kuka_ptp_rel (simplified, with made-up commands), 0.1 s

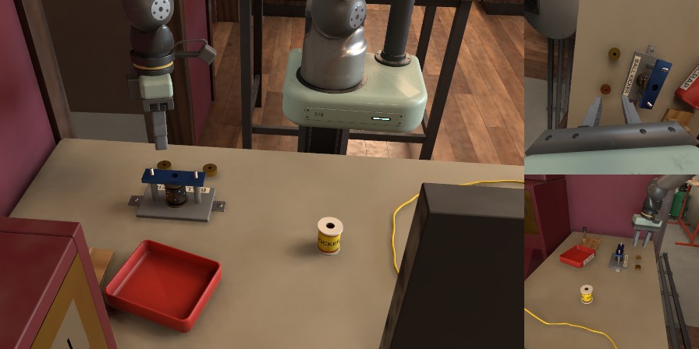R joints 42 21 4 109 5 44 28, 436 -295 80, 13 0 -99, 93 34 12, 35. Torso joints 475. Camera 1155 -41 601, -77 -8 -63, -11 99 1

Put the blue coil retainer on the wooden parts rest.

PTP_REL {A1 1.50, A2 -1.36, A3 1.17, A4 0.18, A5 2.70, A6 -0.32, A7 8.26}
GRIP(75.2)
